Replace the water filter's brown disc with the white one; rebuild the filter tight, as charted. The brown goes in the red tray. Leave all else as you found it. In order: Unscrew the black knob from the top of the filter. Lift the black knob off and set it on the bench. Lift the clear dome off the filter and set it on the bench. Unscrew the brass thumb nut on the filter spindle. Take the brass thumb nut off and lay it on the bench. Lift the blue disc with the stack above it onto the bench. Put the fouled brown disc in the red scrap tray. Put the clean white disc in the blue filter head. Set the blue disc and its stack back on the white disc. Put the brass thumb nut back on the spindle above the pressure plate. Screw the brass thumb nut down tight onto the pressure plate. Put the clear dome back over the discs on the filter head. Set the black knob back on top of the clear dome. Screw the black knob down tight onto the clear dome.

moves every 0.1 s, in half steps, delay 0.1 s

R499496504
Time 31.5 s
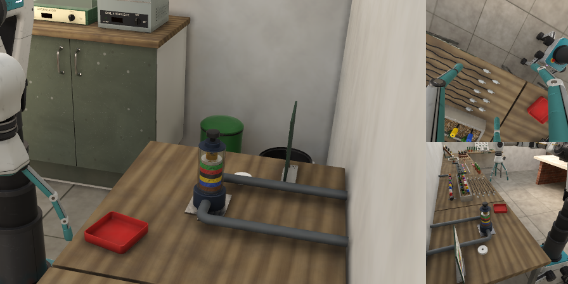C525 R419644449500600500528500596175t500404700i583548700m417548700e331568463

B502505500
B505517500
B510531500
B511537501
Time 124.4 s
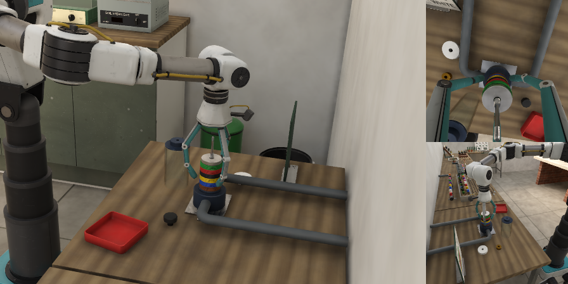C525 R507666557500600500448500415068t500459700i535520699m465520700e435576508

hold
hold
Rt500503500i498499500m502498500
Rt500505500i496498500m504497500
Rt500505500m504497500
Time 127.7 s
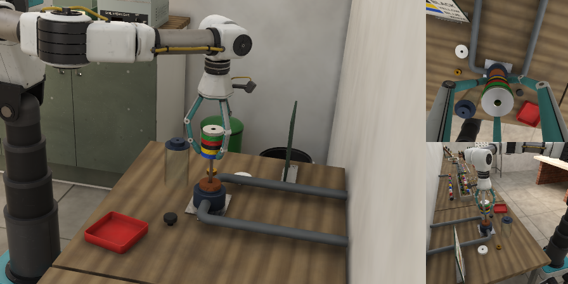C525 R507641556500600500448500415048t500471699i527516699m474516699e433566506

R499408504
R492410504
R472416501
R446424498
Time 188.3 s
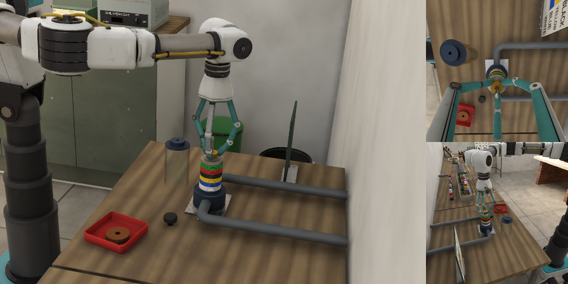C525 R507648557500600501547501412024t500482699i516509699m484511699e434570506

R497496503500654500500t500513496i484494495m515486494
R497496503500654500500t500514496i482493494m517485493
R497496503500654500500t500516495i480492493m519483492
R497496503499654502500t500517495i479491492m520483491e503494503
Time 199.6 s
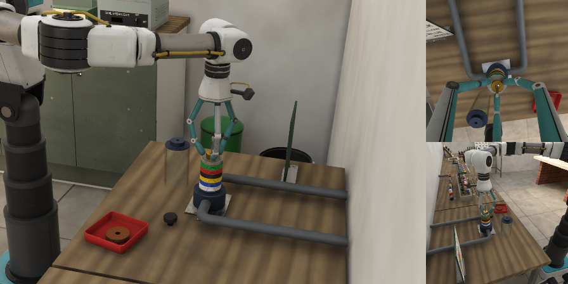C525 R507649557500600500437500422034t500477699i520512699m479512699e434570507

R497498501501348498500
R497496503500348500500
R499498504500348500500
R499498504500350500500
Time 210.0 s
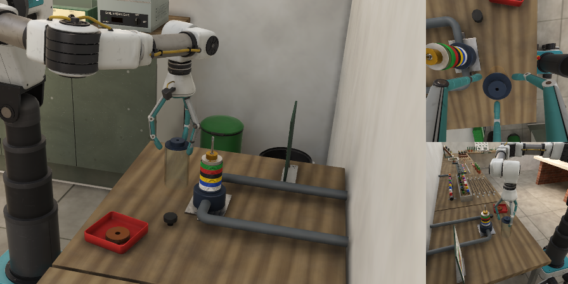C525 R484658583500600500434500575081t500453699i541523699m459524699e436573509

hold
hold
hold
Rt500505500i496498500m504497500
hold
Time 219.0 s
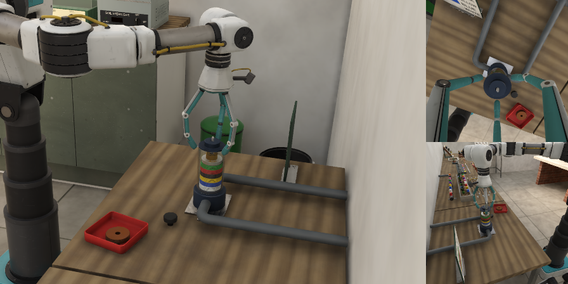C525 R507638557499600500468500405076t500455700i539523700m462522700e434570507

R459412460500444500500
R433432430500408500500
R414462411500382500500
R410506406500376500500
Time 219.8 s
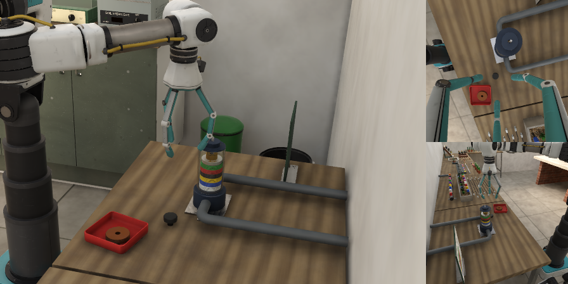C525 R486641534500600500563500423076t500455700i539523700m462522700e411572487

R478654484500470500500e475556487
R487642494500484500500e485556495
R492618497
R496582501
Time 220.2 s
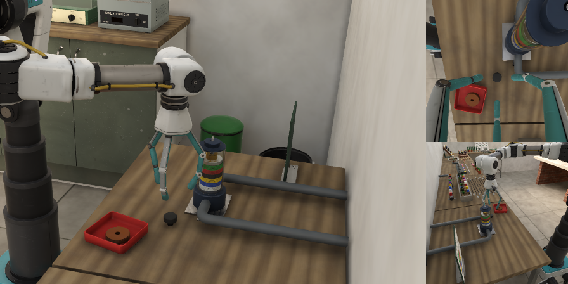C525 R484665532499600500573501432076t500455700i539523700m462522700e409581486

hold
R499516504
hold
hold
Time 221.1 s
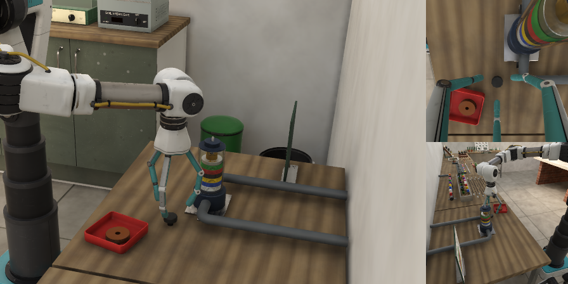C525 R484674532500600500573500432061t500464700i533519700m468518700e409585487

R499538502t500504499i495497499m505497499
R499530504t500511497i488493497m513493497
R497520503t500502500i498499500m502499500
Rt500507499i492495499m508496499
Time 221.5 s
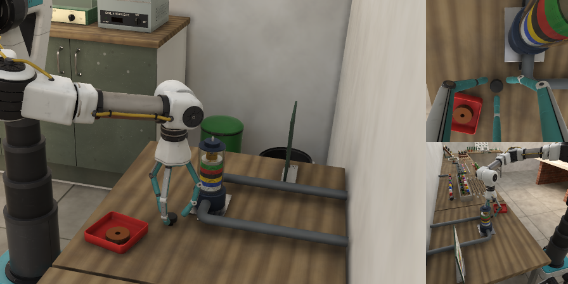C525 R484680532499600500573500432040t500473698i523513698m478513698e410587488

Rt500496502i504502502m495503502
Ri503502501
Rt500496501m495503501
hold
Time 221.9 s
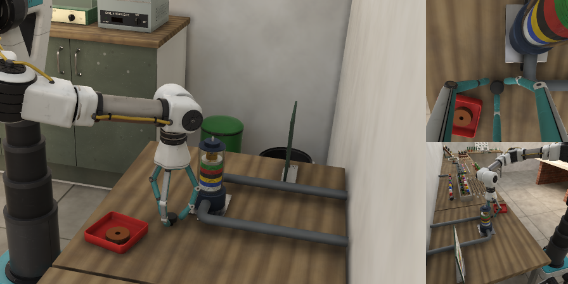C525 R484681532499600500573500432044t500471700i525514700m475514700e409588488

R499496502t500506500i496497500m505497500
Rt500506500m505497500
Rt500506500i495497500
Rt500506500i495498500m505497500
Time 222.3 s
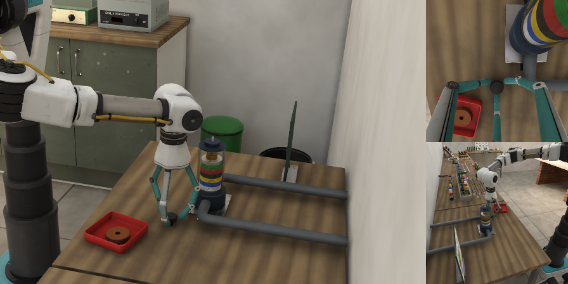C525 R484680532499600500573500432034t500477700i521512700m479512700e409588488

Rt500506500i495498500m505497500
Rt500506500i495497500
Rt500504498i496497498m505497498
Rt500510496i487492495m514492495
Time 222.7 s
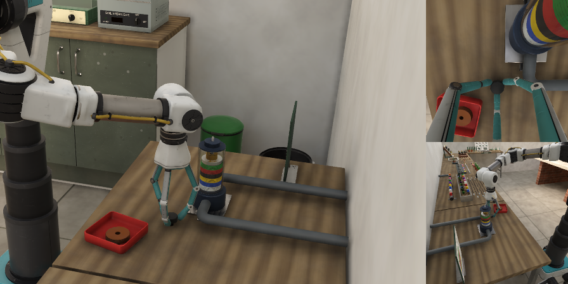C525 R484680532500600500573500432030t500480700i519511700m481512700e409588488

Rt500517493i479488491m522487491
Rt500516495i480489493m520488492
Rt500512497i484491495m517489494
hold
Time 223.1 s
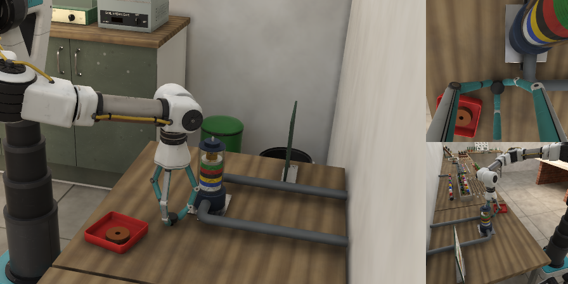C525 R484680532499600500573500432027t500482699i518511699m482511700e409588488

hold
R499488504
R499478504
R499460502
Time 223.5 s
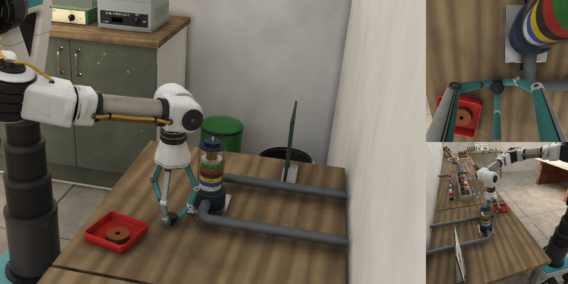C525 R484679532500600500573500432028t500481699i518510699m481511700e409587488

R499444502
R499416502
R501390504500498500500
R502370507500496500500
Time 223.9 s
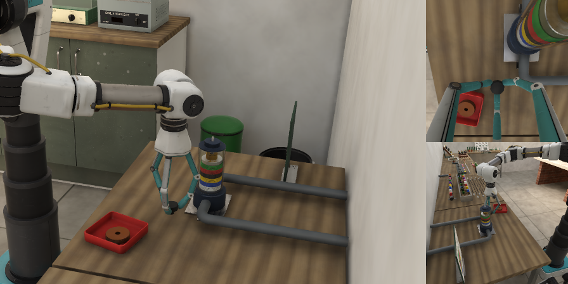C525 R484668532500600500574500432028t500481699i518510699m481511700e409583487

R505362510499492502500
R509360516499486502500e513442505
R514360520499480502500e518442508
R524364529500472500500e531440519
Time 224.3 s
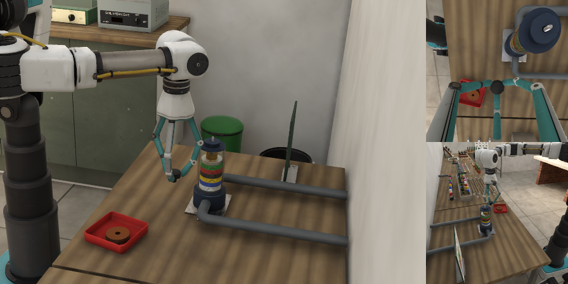C525 R486643534499600500579500439028t500481699i518510699m481511700e411573487

R533374541500460500500
R551396560500440500500
R568424578498420499500
R581458591498404499500
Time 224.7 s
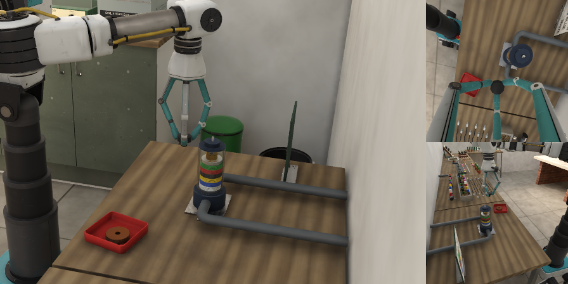C525 R493627542500600500593500463028t500481699i518510699m481511700e420565494

R584486594500400500500
R570512581500416500500
R551526560500438500500
R528524535501464498500
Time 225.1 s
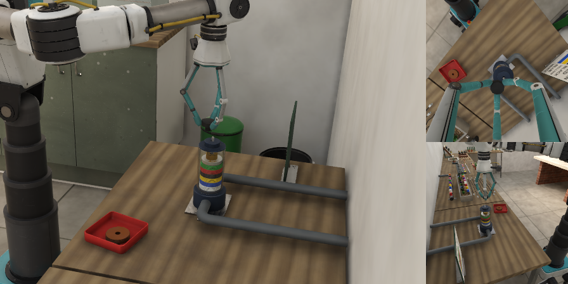C525 R506628556499600499599501515028t500481699i518510699m481511700e433565506

hold
hold
hold
hold
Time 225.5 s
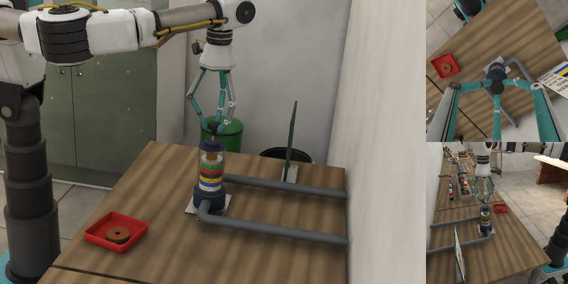C525 R507629557500600500598500519028t500481699i518510699m481511700e434566507

R495508502
R495516502
R493524502
R497522501
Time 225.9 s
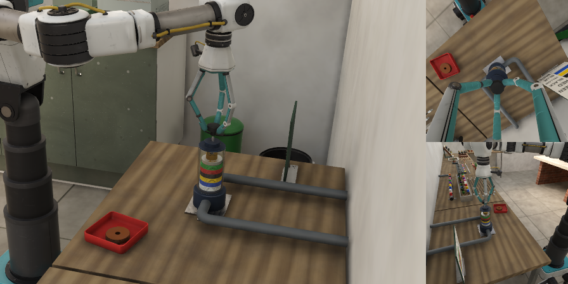C525 R507632557500600500598500519028t500481699i518510699m481511700e434567507

hold
Ri484492494m517489493
R497500503
hold
hold
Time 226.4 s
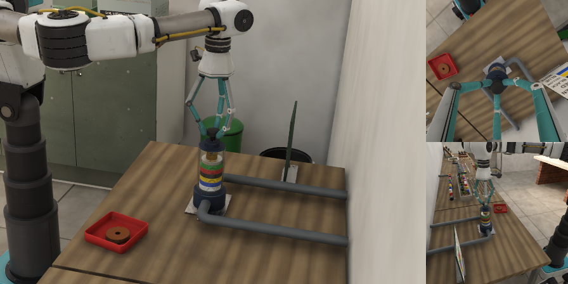C525 R507634557500600500598500519028t500481699i517511699m481511699e433568506

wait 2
R499498502498548499500
R501498503498596499500
R501498503500636500500t500511497m516489494
R501498503500648500500
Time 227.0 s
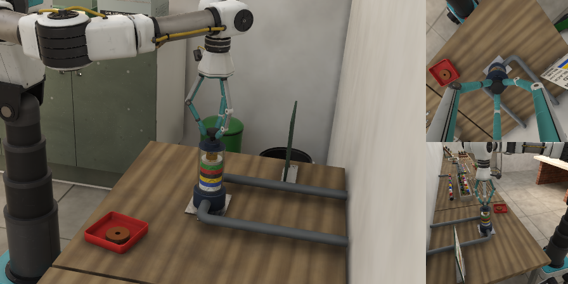C525 R507634557500600499599500489028t500481699i518510699m482511699e434568507

R501498503500652500500
R499498502500654500500i484494495m516490495e500494500
R499498502500654500500
R499498502500654500500
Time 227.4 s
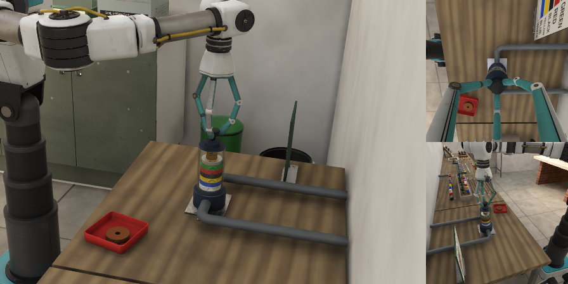C525 R507634557499600500557500418028t500481699i518510699m482511699e434568507

R497500501500654500500
R497498501500654500500
R497498501500652500500
R497498501500652500500t500513496i482492494m517488493
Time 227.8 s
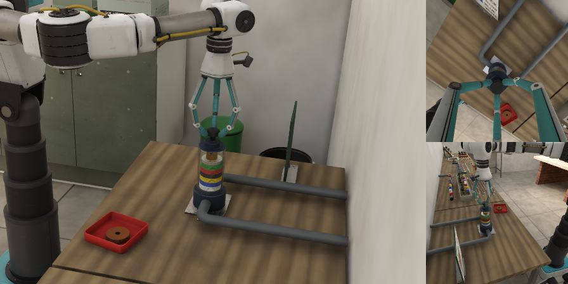C525 R507634557499600501473500404028t500481699i518510699m482511699e434568507

R497498501500652500500t500514495i480491493m519487492
R497498503500654500500t500516495i478490492m521486491
R497498503500654500500
R497498503500654500500
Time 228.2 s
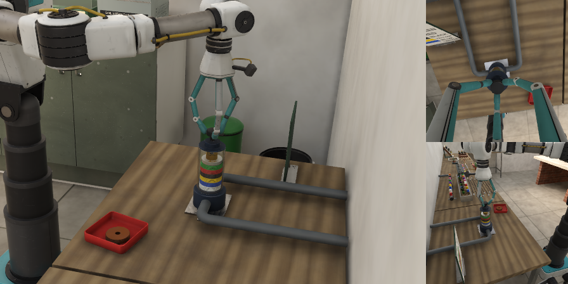C525 R507634557500600501409500458027t500481699i518510699m482511699e433568506

R497498503500654500500
R497498503499654502500e500498500
R496498505499654502500
R498498506500654500500t500514496i480492493m519488493
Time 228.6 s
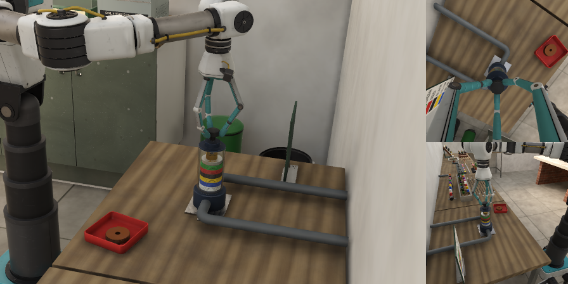C525 R507634556500600501414500552027t500481699i517510699m482510699e433567506

R498498506500652500500t500516495i478491492m521487492
R498498506500652500500
R498498506500652500500
R498498506500654500500
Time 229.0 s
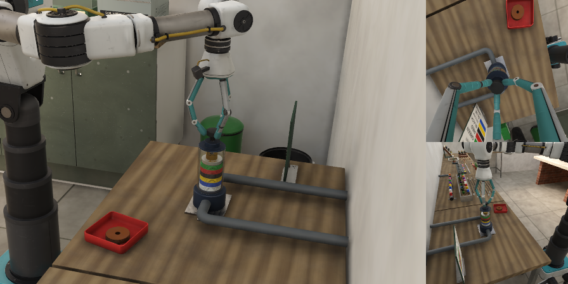C525 R507634556501600500484500599027t500481699i517510699m482510699e433567506

R501498504500654500500e498494499
R501498504500646500500
R501498504500606500500
hold
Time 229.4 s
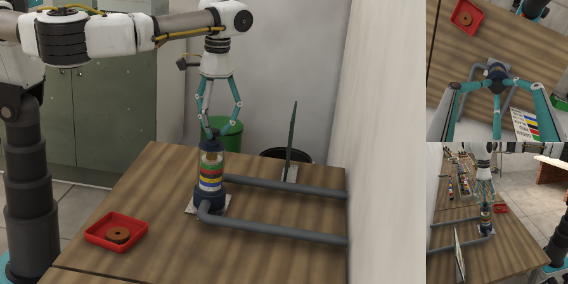C525 R507634556500600499560500580027t500481699i517510699m482510699e434566507

R501498504500522500500
hold
hold
hold
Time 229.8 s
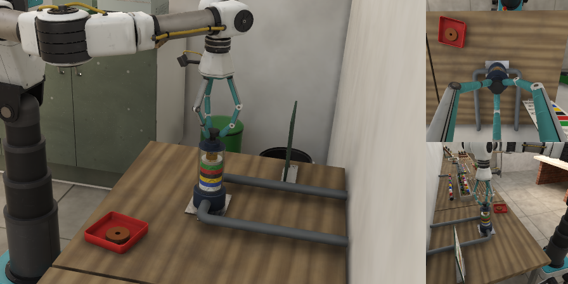C525 R507634557500600499568500574027t500481699i517510699m482510699e434566507

R501498503500494500500t500508498i489495497m511493497
R501498503500482500500t500501500i500500501m500500501
R499498502500442500500t500499500i501500500m499501500
R499498502500400500500t500499500i501501500m499501500
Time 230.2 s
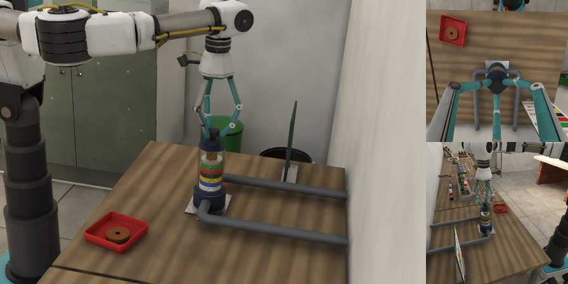C525 R507634557500600500560500580030t500479700i518511700m480510700e434566507

R499498502500366500500t500499499i502501499m499502499
R499498502500352500500t500498500i502501500m498502500
R499498502501348498500t500497500i503501500
R497498503501346498500i502501500
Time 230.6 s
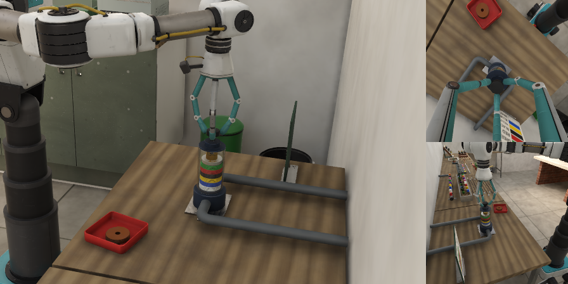C525 R507634557500600500486500599035t500476699i521512699m478512699e434567507

R497498501500346500500t500498500
R497498503500346500500
R499498504500346500500t500499500i501501500
R499498504500346500500
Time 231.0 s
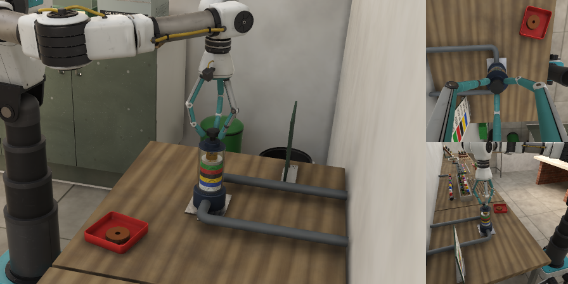C525 R507634557500600501410500543038t500474699i522513699m478513700e433568506

R499496502501346498500
R499496502501348498500
R499498502501348498500
R499498502498348499500e503496503
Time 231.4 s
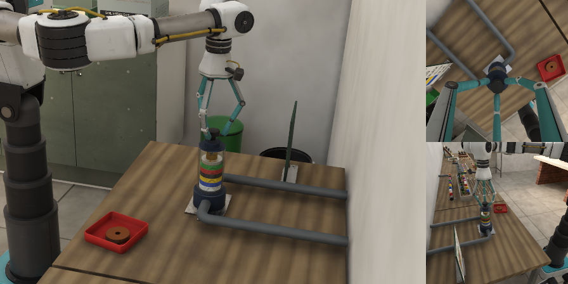C525 R507634557500600501409500459039t500474699i523513699m478513700e433568506

R499498504498346499500
R499496504498346499500
R497496503500346500500m499501500
R497496501500346500500
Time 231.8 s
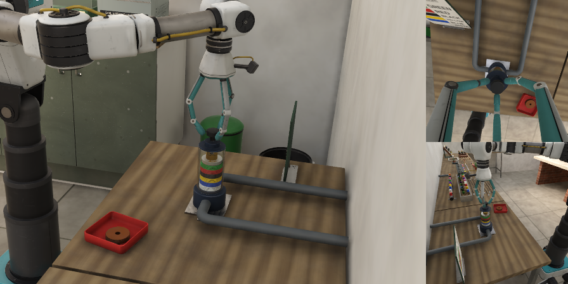C525 R507634557499600500462500408039t500474699i523513699m478513700e434568507

R497498501500346500500
R499498504500346500500
R499498504500346500500
R499498504500346500500
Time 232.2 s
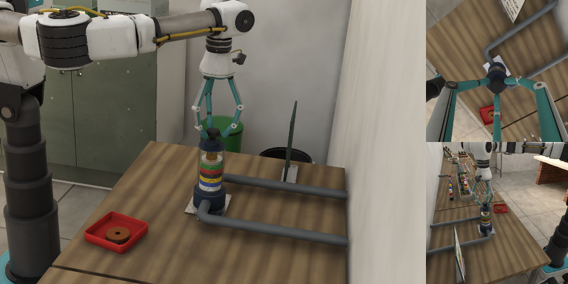C525 R507634557500600500556500417040t500474699i523513699m477513700e434568507

R499498502500346500500
R497498501500346500500
R497498503500348500500
R497498503500356500500e500494500
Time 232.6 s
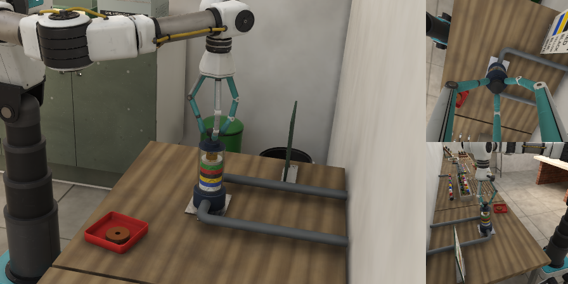C525 R507634556500600500598500479040t500474699i523513699m477513700e434569507

R499496504500396500500
R499496502500440500500
hold
hold
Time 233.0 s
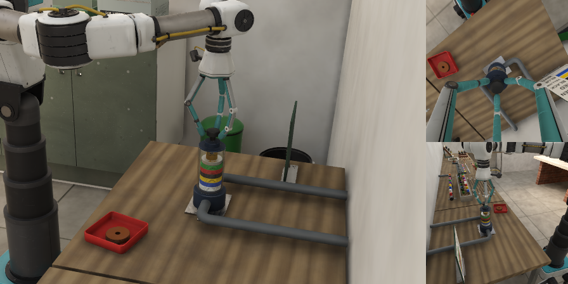C525 R507634557500600500597500525040t500474699i523513699m477513700e434567507

hold
hold
R499496504498504499500t500505500i497498500m504497500
R499496504498506499500
R499498504500506500500t500505500i497498500m504497500
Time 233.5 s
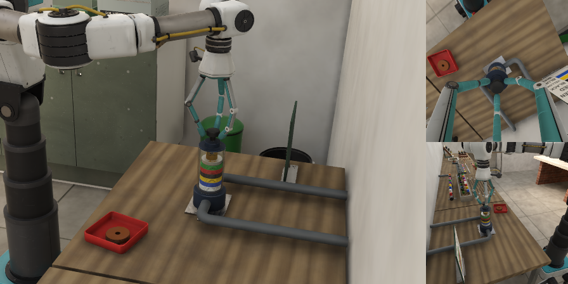C525 R507634556500600499597500524033t500477700i521512699m480511700e434567507

R499498504500514500500t500501500i497498500m505498500
R499498504500552500500i497498501m505498500
R499498504500598500500i496498501m501500500
R499498504500632500500t500505499i495498499m505496498
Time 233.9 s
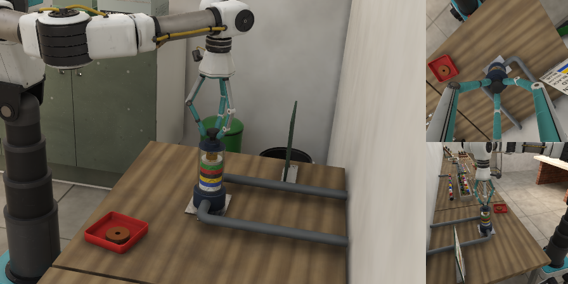C525 R507634557500600500600500490031t500477700i519510700m482512700e434567507

R497498503500648500500t500512496i488494495m512490495
R497498501500652500500t500516495i483492493m518485492
R497498503500654500500t500512496i486494495m514487494
R497498503500654500500t500511497
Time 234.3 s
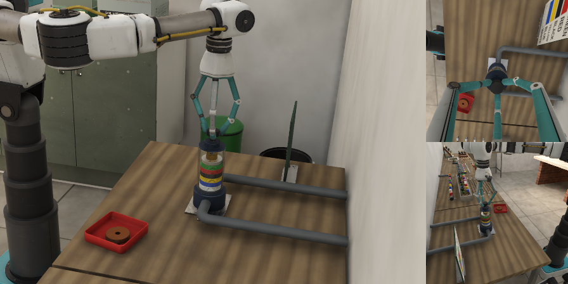C525 R507634557499600500558500418028t500480699i518510699m483512699e434568507

R497498503500654500500
R497498503500654500500i485494495m515486494
R497498503500654500500t500513496i483493494m517484493
R497496503500654500500t500515496i481492493m518483492
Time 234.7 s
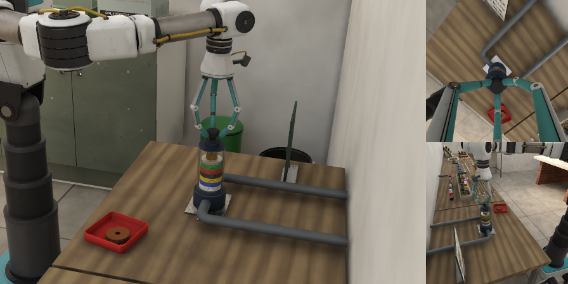C525 R507634557499600501475500403028t500480699i518510699m483512699e434568507

R497496503500654500500t500516495i480491492m519482491e499498497
R497496503500654500500
R497498503500654500500i480492492
R498496506500654500500
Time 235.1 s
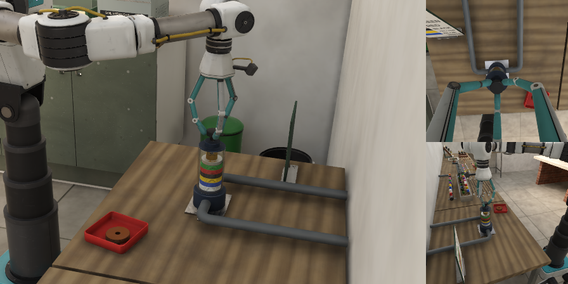C525 R507634556500600501410500457027t500480699i517510699m483511699e433568506

R498496506500654500500
R498496506500654500500
R498496506500654500500
R498496506500654500500e500494500
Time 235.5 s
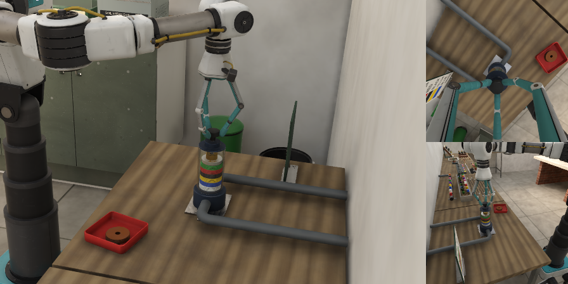C525 R507634556500600501405500532027t500480699i517510699m483511699e433568506

R498498506500654500500
R501496504500652500500
R501496504500652500500
R501496504500654500500i480493493m518482492
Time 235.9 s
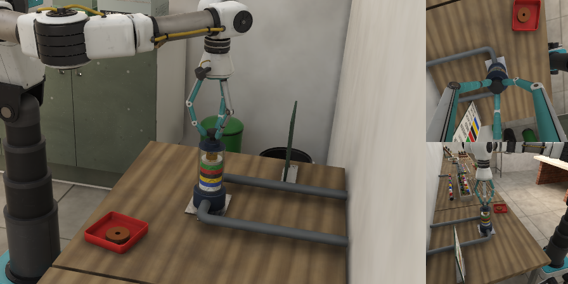C525 R507634556501600500463500593027t500480699i517510699m483511699e433567506

R501498504500654500500
R501496504500654500500
R501496503500646500500
R501496503500606500500
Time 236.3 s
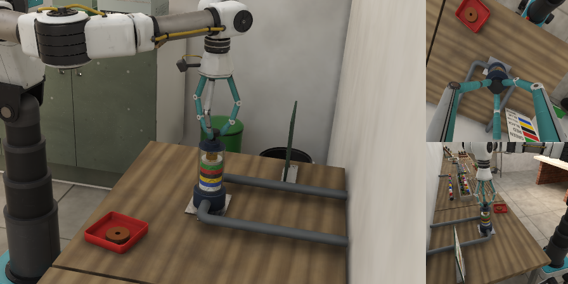C525 R507634557500600500554500584027t500480699i516510699m482510699e434567507

hold
R499496502500522500500
hold
hold
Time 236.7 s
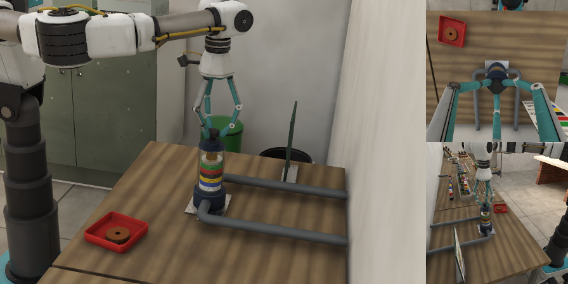C525 R507634557500600500567500574027t500480699i516510699m482510699e434567507

hold
R499496502500496500500t500508498i490496497m510491496
R500496500500484500500t500499500i499500500m500500501
R500498500500444500500i501500500m499500500
R500498500500400500500t500499500i501501500m499501500
